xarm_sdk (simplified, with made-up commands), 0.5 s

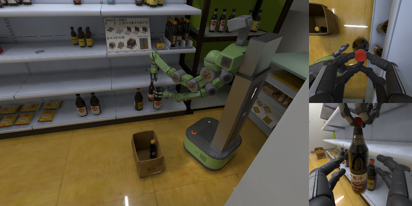R 606 256 557, 92 40 0, 40 -92 0, 79, tips 18 -47 147, 18 48 147, -18 48 147, -18 -48 146. L 642 263 665, 0 1 -100, 91 -41 -1, 21, tips 19 18 147, 18 -18 146, -18 -5 146, -18 4 146. Base. Camera -497 1189 1489, 61 -51 -60, -62 -78 3
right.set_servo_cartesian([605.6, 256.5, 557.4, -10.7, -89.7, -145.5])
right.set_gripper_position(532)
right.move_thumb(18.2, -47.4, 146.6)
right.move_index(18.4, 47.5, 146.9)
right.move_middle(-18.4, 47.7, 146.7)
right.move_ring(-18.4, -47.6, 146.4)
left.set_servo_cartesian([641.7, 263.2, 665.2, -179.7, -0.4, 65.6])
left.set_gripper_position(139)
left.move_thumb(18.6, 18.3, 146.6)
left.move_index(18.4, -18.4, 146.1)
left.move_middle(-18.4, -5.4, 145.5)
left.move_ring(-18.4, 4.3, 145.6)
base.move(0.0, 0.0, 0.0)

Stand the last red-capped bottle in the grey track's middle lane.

right.set_servo_cartesian([644.0, 276.7, 547.4, -123.0, -89.9, -33.1])
right.set_gripper_position(536)
right.move_thumb(18.2, -47.7, 146.6)
right.move_index(18.4, 47.9, 146.9)
right.move_middle(-18.4, 48.5, 146.7)
right.move_ring(-18.4, -48.5, 146.3)
left.set_servo_cartesian([641.5, 263.0, 668.5, -179.7, -0.7, 65.6])
left.set_gripper_position(38)
left.move_thumb(18.5, -4.6, 136.1)
left.move_index(18.4, 14.4, 129.1)
left.move_middle(-18.4, 23.6, 127.2)
left.move_ring(-18.4, -24.8, 126.5)
